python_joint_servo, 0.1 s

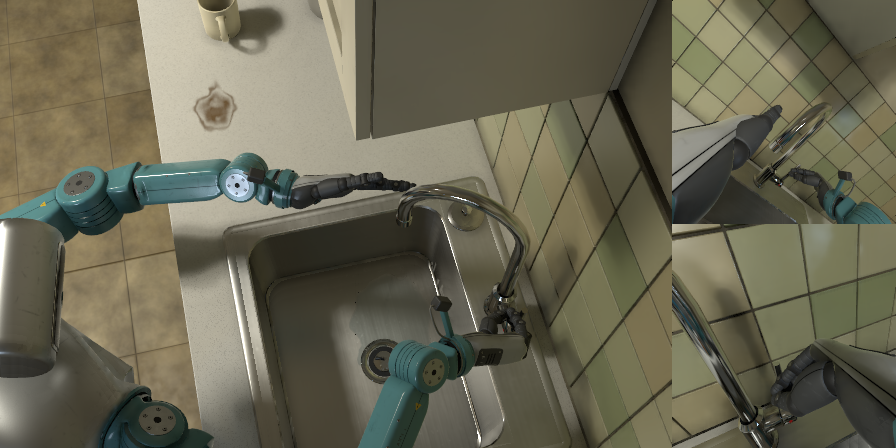R joints 77 91 -44 98 51 -59 114, 594 -608 1034, 81 14 -57, 17 -99 0, 0, tips 12 37 124, 21 43 122, 4 48 125. L joints 109 -23 -68 40 114 -21 52, 561 -349 1139, -38 -93 -3, -93 38 0, 28, tips 56 -104 74, 26 -139 102, 4 -154 102. Torso joints 145. Camera 39 -662 2379, 36 26 -90, 54 -84 -2
right.servo_j([1.346, 1.592, -0.760, 1.719, 0.882, -1.035, 1.994])
right.gripper.move(0.000)
right.move_thumb(0.012, 0.037, 0.124)
right.move_index(0.021, 0.043, 0.122)
right.move_middle(0.004, 0.048, 0.125)
left.servo_j([1.908, -0.408, -1.188, 0.706, 1.986, -0.363, 0.904])
left.gripper.move(0.028)
left.move_thumb(0.056, -0.104, 0.074)
left.move_index(0.026, -0.139, 0.102)
left.move_middle(0.004, -0.154, 0.102)
torso.move(0.145)

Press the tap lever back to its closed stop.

right.servo_j([1.349, 1.576, -0.754, 1.697, 0.883, -1.034, 1.974])
right.move_thumb(0.014, 0.042, 0.123)
right.move_index(0.023, 0.051, 0.125)
right.move_middle(0.004, 0.049, 0.125)
left.servo_j([1.904, -0.418, -1.174, 0.686, 1.992, -0.372, 0.883])
left.move_thumb(0.056, -0.104, 0.075)
left.move_index(0.027, -0.142, 0.098)
